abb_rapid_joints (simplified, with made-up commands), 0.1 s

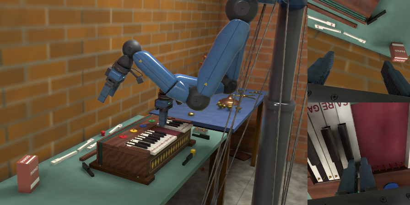R joints -27 -2 104 -1 -101 41, 396 -63 134, 4 -1 -100, 25 97 0, 11. L joints 0 15 114 0 -101 0, 584 217 322, 47 0 -88, 0 100 0, 94. Torso joints 785. Base. Camera 98 1492 677, 21 -94 -27, -97 -23 4
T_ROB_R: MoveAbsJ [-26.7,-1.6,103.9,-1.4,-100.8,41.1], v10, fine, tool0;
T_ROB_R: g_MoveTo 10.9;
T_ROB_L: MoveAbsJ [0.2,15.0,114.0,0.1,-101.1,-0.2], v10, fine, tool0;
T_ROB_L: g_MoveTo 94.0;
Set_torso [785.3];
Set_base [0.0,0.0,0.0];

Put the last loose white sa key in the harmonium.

T_ROB_R: MoveAbsJ [-26.8,-1.6,104.0,-1.4,-100.8,41.2], v10, fine, tool0;
T_ROB_R: g_MoveTo 25.9;
Set_base [0.1,-0.1,0.0];
